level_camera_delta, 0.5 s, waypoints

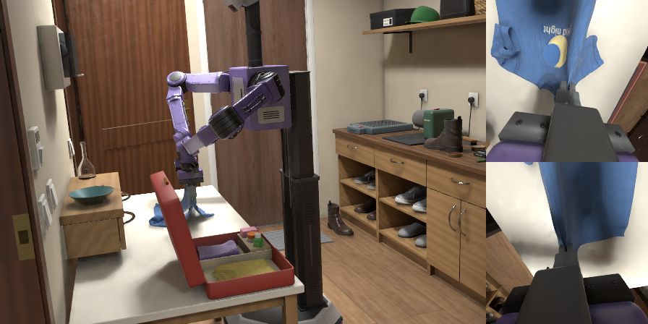R -278 533 2192, 0 100 0, -98 0 -19, 3. L -233 532 1946, 1 100 0, 98 -1 18, 4. Base. Camera 619, -1 20 98, 100 7 0

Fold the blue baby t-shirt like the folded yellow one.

R445443490500500500499 L445443490500500500497 B500500500
